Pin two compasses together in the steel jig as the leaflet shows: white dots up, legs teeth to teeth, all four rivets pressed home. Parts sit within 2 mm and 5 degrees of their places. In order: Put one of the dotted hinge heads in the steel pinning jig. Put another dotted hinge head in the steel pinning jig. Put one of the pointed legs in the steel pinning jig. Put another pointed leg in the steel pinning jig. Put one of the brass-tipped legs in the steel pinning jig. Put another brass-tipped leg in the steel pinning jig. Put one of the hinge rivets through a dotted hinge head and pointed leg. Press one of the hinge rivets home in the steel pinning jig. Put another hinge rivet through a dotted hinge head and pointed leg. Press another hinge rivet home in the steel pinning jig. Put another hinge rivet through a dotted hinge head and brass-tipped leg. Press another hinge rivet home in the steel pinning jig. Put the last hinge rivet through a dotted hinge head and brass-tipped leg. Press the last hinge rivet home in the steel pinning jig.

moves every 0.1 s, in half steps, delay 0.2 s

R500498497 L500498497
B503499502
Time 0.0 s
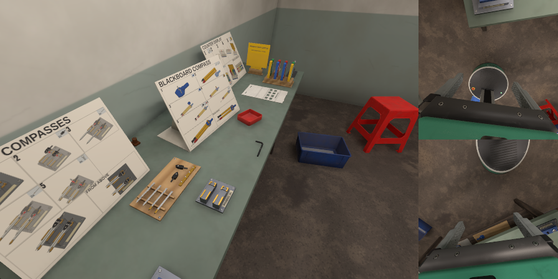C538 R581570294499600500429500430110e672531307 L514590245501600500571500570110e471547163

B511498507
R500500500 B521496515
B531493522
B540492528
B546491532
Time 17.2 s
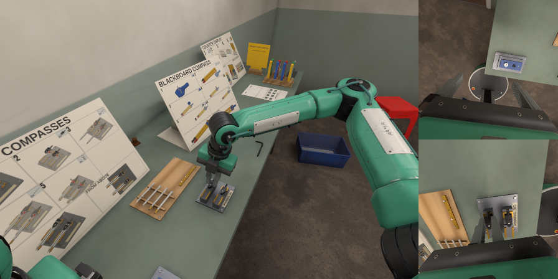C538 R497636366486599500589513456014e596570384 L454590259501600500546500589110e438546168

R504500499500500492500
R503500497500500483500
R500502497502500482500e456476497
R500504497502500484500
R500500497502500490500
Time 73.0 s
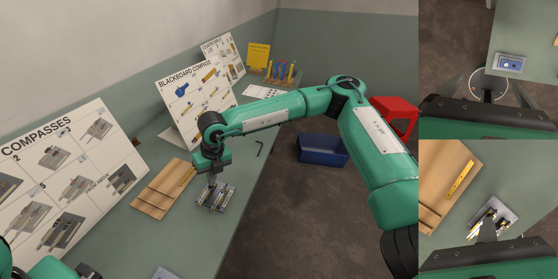C538 R497636365499600500591501542000e588568384 L454590259501600500546500589110e438547168

hold
R501504499
hold
hold
hold
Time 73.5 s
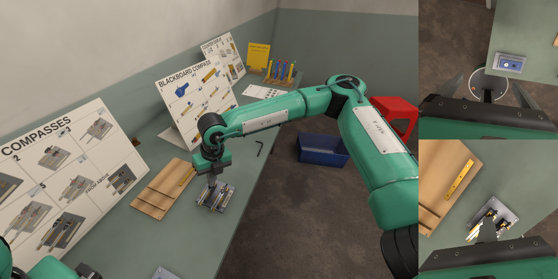C538 R497637365499600500591501542000e588568384 L454590259501600500546500589110e438547168

hold
R501498499500498500500
R501494499500486500500
R501490499500474500511
R497488500500470500500
R493488504500470500500
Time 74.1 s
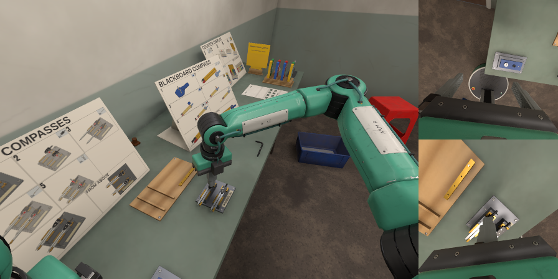C538 R497636365499600500587501548000e589568384 L454590259501600500546500589110e438547168

R488492511500470500500
R486496514501468501500
R487500512501468501500
R490504510500468500500
R493506507500470500500e484494498
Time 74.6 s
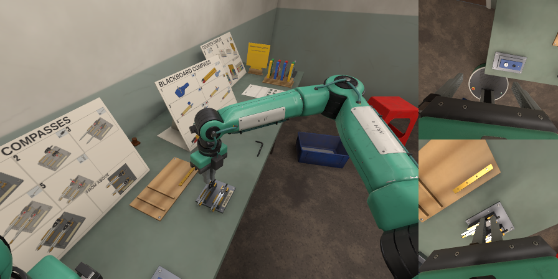C538 R495635368499600500572501570011e587568384 L454590259501600500546500589110e439547168

R496506501500470500500e487494498
R499504499501476501500
R501502499501484501500
R501500499500490500500
hold
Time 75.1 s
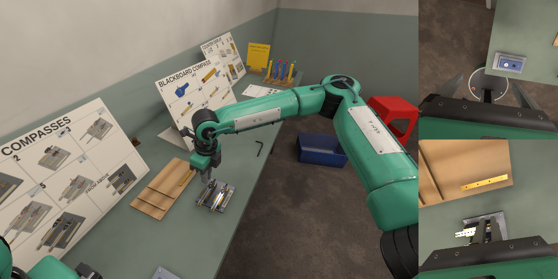C538 R493637370499600500549501587011e585568384 L454590259501600500546500589110e439547168

hold
hold
R501508499
R503518497
R503520497
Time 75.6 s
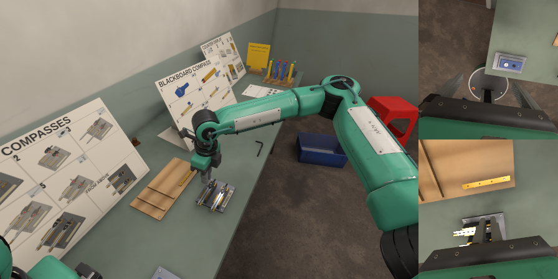C538 R493637370499600500545501589011e585569384 L454590259501600500546500589110e438547168

R501518499
R501516499
R501510499
R500504497
R500502497
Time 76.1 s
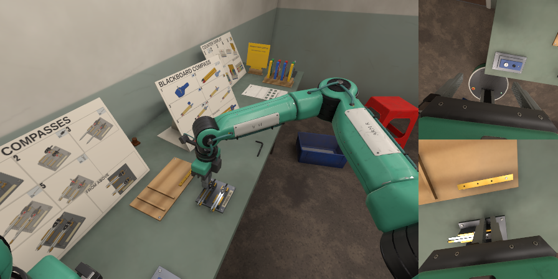C538 R493643370499600500545501589011e585571384 L454590259501600500546500589110e439547168

hold
hold
R501498499500500500489
hold
hold
hold
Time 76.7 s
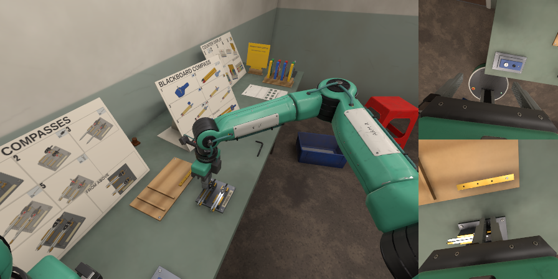C538 R493644370499600500545501589003e584571384 L454590259501600500546500589110e439547168

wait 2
R499492499
R496486501
R486478505
R479472509
R482476504
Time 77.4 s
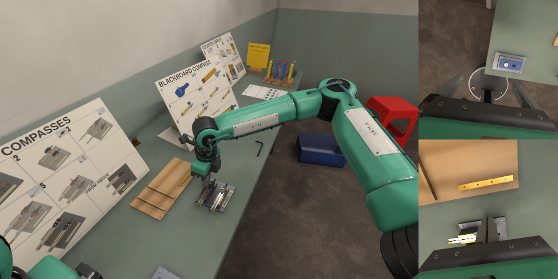C538 R492642371499600500546501589003e583570384 L454590259501600500546500589110e439547168

R487486501500496500500
R484492498500470500500
R473492498500440500500
R459492498501426501500e452492493
R451496497501426501500
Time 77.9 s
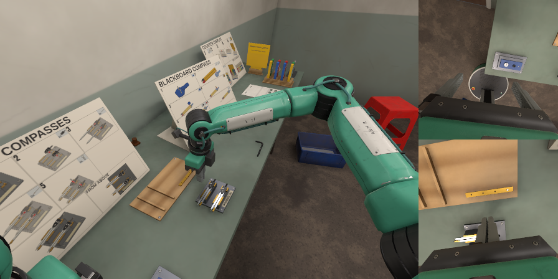C538 R487638372499600500530501595003e578569384 L454590259501600500546500589110e439547168

R446496496501426501500
R445500497500426500500
R445502497500426500500
R449504496501426501500e447504487
R460508496500426503500e456506489
